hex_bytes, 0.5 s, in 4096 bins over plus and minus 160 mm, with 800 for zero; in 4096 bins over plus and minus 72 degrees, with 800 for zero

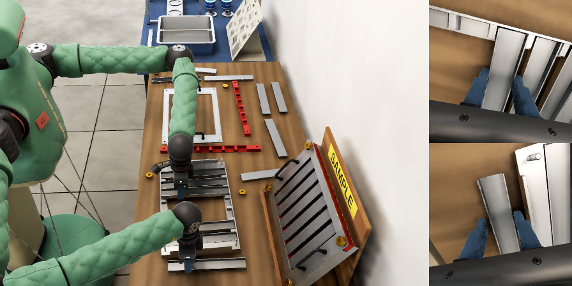R -60 1122 739, 0 100 0, -6 0 100, 40. L -101 1122 1025, -4 100 0, -11 0 99, 35. Base. Camera 1154, 1 66 75, 100 -2 0

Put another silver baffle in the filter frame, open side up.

7FB8088C97FE8037FBA288038078AB8047BB801C55800800800
